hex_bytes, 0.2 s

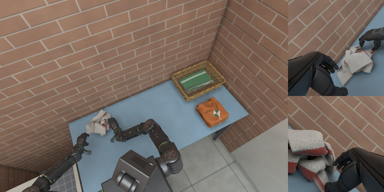R -375 1297 538, -36 77 53, -43 -64 64, 42, tips 13 13 105, 18 67 105, 3 68 106, -10 68 102, -23 70 92. L -506 1180 363, -2 96 26, 9 26 -96, 44, tips 13 -11 105, 18 -67 105, 3 -68 105, -10 -68 102, -23 -70 91. Base. Camera 1328, -6 85 52, 100 7 0

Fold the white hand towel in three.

7B578C79F8068257E46837FE7F27FF800800800800800800800800800800800800800800800800800800728800800800800800800800800800800800800800800800800800800
